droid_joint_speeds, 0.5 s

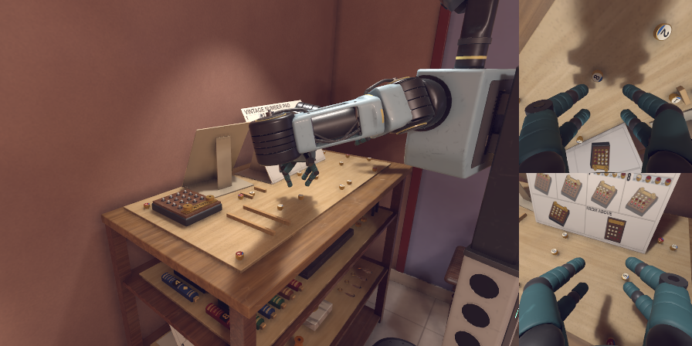R joints 104 84 -117 134 -123 30 -59, 481 -193 149, 65 46 -61, 58 -82 0, 48, tips 19 -32 131, 19 32 131, -19 32 131, -19 -31 131. L joints 60 66 -70 131 -112 82 126, 407 201 75, 22 -8 -97, 46 89 3, 41, tips 19 28 131, 19 -29 131, -19 -28 131, -19 29 131. Torso joints 744. Base. Camera -259 856 418, 75 -57 -33, -60 -80 0

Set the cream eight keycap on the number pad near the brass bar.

[0.00, 0.00, 0.00, 0.00, 0.00, 0.00, 0.00, 0.57, 0.000, 0.000, 0.000, 0.000, 0.000, 0.000, 0.000, 0.000, 0.000, 0.000, 0.000, 0.000, -0.02, -0.02, -0.02, 0.00, -0.05, -0.01, 0.07, 0.64, 0.000, 0.000, 0.000, 0.000, 0.000, 0.000, 0.000, 0.000, 0.000, 0.000, 0.000, 0.000, 0.000, 0.000, 0.000, 0.000]
